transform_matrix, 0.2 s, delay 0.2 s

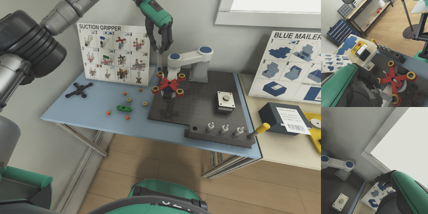R 478 -213 498, 0 -1 -100, 100 0 0, 96, tips 15 -12 123, 21 106 124, 4 106 125, -13 107 122, -28 104 102. L 568 110 262, 0 0 -100, 35 94 -1, 13, tips 15 -31 124, 24 -60 126, 6 -59 125, -11 -43 56, -22 -42 51. Base. Head 11 45. Camera 139 16 481, 59 14 -80, 19 -98 -3
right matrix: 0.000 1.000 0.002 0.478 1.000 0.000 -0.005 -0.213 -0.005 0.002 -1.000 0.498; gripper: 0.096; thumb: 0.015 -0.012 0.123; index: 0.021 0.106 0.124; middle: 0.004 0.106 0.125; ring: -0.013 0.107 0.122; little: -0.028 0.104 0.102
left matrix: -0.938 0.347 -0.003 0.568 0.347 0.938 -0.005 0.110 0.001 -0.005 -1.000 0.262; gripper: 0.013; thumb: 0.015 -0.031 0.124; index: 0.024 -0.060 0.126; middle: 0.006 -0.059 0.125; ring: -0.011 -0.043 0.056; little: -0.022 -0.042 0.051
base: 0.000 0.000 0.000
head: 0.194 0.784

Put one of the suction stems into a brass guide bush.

left matrix: -0.938 0.347 0.009 0.565 0.346 0.938 -0.015 0.109 -0.014 -0.011 -1.000 0.257; gripper: 0.000; thumb: 0.016 -0.042 0.121; index: 0.023 -0.055 0.124; middle: 0.006 -0.055 0.123; ring: -0.011 -0.044 0.055
